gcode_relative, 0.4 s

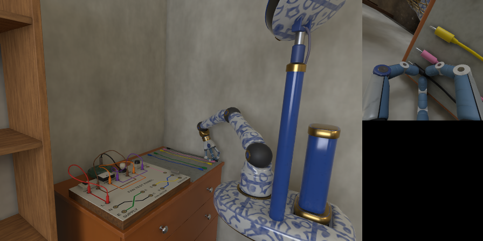R 434 -359 908, -45 0 -90, 90 -1 -45, 16, tips 0 -17 132, 14 7 132, -14 8 132. Base. Camera -157 940 1439, 55 -81 -18, -82 -57 4

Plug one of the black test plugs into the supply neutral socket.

G91 G1 X-0.1 Y-0.4 Z0.2 A0.0 B0.0 C0.0 S5.3
M100 (thumb) 0.0 1.0 0.2
M100 (index) -3.9 -2.5 0.1
M100 (middle) 2.2 -2.2 0.2
